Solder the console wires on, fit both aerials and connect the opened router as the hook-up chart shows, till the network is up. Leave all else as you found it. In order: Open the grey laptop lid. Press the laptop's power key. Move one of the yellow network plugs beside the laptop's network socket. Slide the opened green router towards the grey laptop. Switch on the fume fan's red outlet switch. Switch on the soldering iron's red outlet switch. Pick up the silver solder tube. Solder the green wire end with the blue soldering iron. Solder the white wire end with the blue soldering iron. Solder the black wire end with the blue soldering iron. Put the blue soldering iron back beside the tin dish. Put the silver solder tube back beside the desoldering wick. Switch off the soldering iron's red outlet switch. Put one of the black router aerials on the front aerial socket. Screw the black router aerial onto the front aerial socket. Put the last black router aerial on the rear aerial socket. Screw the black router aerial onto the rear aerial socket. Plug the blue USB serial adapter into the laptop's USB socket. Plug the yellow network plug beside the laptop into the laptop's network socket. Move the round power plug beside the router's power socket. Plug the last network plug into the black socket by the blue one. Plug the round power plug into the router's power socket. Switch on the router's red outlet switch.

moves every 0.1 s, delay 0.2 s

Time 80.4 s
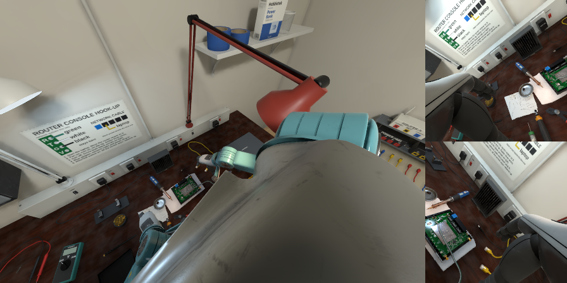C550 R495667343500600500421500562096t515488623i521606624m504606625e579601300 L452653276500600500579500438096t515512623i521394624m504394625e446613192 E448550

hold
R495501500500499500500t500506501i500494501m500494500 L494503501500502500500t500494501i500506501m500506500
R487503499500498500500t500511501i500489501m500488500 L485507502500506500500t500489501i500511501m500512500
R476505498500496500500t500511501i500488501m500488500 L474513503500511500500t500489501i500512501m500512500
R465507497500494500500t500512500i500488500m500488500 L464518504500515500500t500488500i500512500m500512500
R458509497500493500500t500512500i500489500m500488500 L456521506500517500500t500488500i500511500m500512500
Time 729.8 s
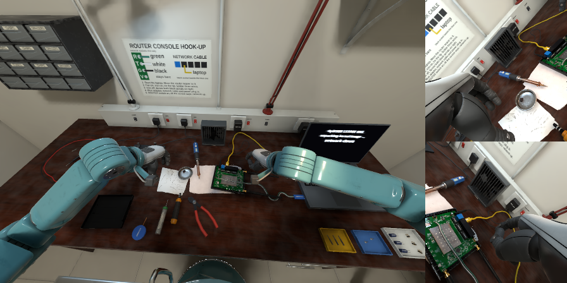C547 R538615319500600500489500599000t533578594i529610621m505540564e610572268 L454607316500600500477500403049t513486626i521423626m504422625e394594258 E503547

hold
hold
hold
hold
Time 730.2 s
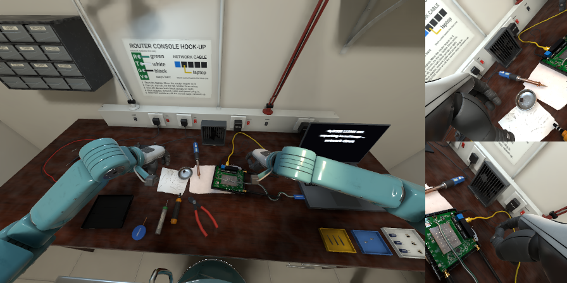C547 R538615319500600500489500599000t533578594i529610621m505540564e610572268 L454607316500600500477500403049t513486626i521423626m504422625e394594258 E503547

hold
hold
hold
hold
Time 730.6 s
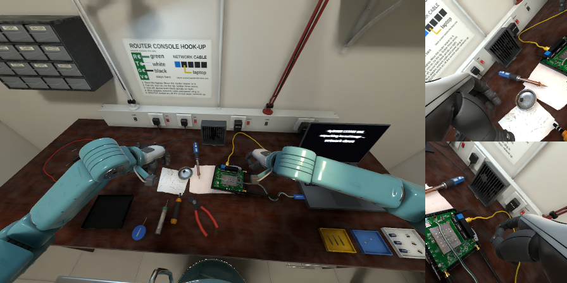C547 R538615319500600500489500599000t533578594i529610621m505540564e610572268 L454607316500600500477500403049t513486626i521423626m504422625e394594258 E503547

hold
hold
hold
hold
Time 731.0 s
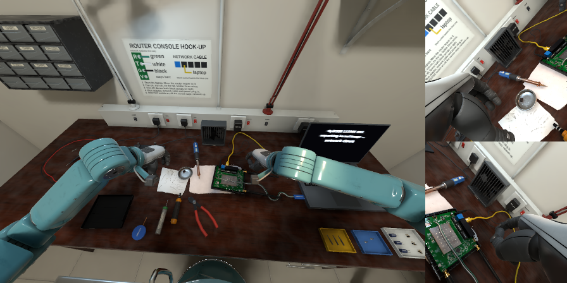C547 R538615319500600500489500599000t533578594i529610621m505540564e610572268 L454607316500600500477500403049t513486626i521423626m504422625e394594258 E503547

hold
hold
hold
hold
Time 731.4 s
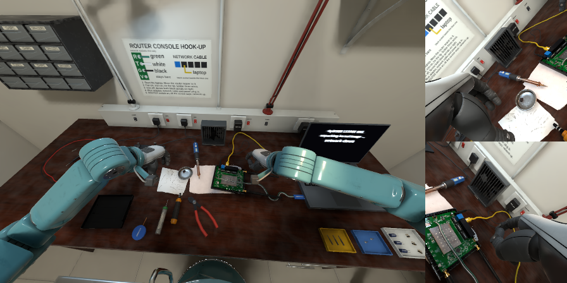C547 R538615319500600500489500599000t533578594i529610621m505540564e610572268 L454607316500600500477500403049t513486626i521423626m504422625e394594258 E503547

hold
hold
hold
hold
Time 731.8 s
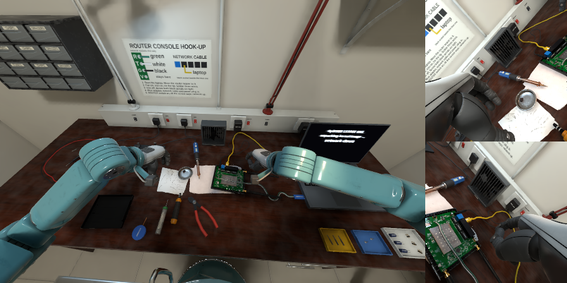C547 R538615319500600500489500599000t533578594i529610621m505540564e610572268 L454607316500600500477500403049t513486626i521423626m504422625e394594258 E503547

hold
hold
hold
hold
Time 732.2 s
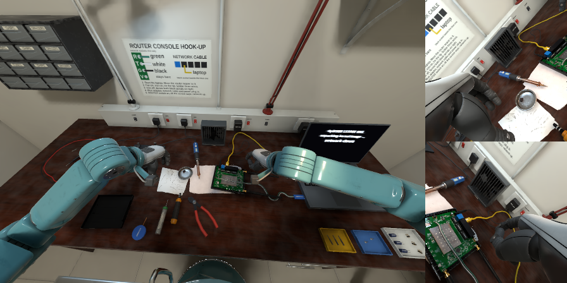C547 R538615319500600500489500599000t533578594i529610621m505540564e610572268 L454607316500600500477500403049t513486626i521423626m504422625e394594258 E503547

hold
hold
hold
hold
